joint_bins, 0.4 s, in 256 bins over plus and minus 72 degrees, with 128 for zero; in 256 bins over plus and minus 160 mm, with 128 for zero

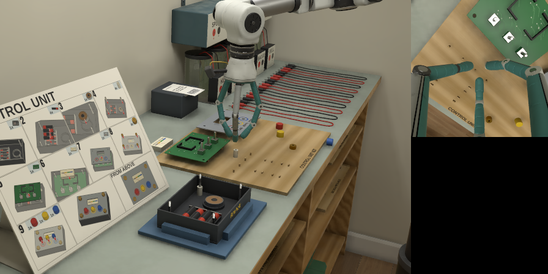R joints 78 36 -91 92 -100 82 -49, 511 -95 79, 0 0 -100, 26 -96 -1, 25, tips 0 -19 200, 16 9 199, -16 9 199. Torso joints 458. Base. Camera 46 1179 616, 37 -85 -37, -91 -41 5

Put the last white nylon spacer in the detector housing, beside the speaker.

128 129 128 128 128 128 127 36 128 128 128 128 128 128 128 128 128 128 128 128 128
